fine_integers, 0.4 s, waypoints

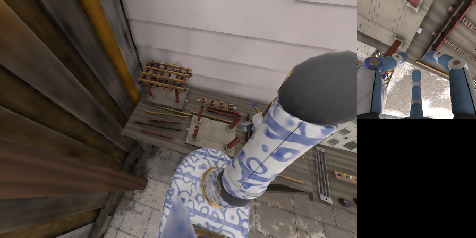R 367 -125 225, -2 0 -100, -1 -100 0, 37, tips 0 -26 147, 23 13 147, -23 13 147. Base. Camera 3 170 825, 47 14 -87, 29 -96 0
36696,-12484,22501,31379,-210,-244,3710,0,-2645,14673,2314,1349,14717,-2285,1324,14726,0,0,0

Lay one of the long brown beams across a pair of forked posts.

44816,-20452,12416,31405,-79,-95,3750,0,-2658,14672,2335,1343,14715,-2281,1335,14628,-9,-18,-2
